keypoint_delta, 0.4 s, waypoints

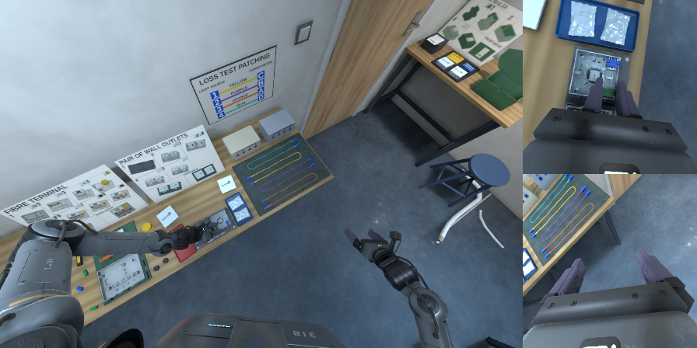R 401 774 44, -8 77 64, 99 14 -5, 94. L -223 944 77, 48 84 27, 50 0 -87, 26. Base. Camera 995, 0 93 36, 100 0 0

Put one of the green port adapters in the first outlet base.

L500503500494500510506500490 B500500500
